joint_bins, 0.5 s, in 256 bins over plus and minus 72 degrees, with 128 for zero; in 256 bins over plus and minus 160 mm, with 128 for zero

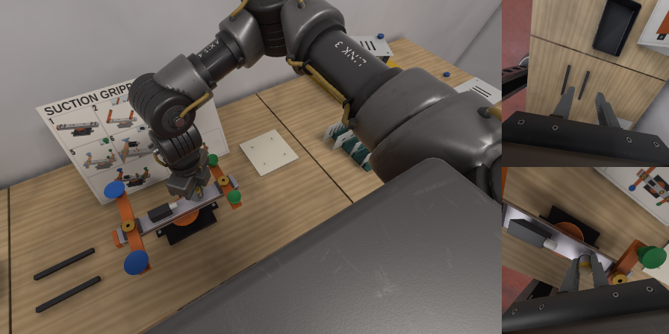R joints 95 8 -111 110 -70 -3 149, 432 -63 976, 1 0 -100, 68 -74 0, 21. L joints 117 53 -122 116 -74 10 64, 460 380 1079, 0 0 -100, 100 8 0, 40. Torso joints 838. Base. Head -30 56. Camera 111 -36 1522, 48 -28 -83, -50 -86 0

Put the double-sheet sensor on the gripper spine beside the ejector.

129 128 128 129 128 129 127 84 129 128 128 128 127 129 128 92 125 128 128 128 128 128
